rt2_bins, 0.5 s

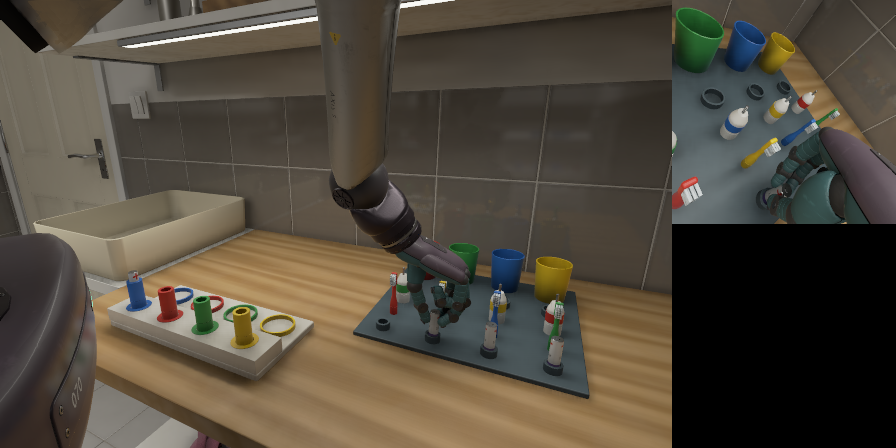R 566 130 51, 0 0 -100, 89 -46 0, 6, tips 16 35 125, 21 55 124, 4 56 125, -10 40 66, -21 39 60. Base. Camera 196 -241 351, 46 84 -29, 87 -49 -3

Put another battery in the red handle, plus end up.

0 126 130 151 128 128 128 255 128 128 128 128 128 128 128 128 128 128 128 128 128 128 128 128 128 128
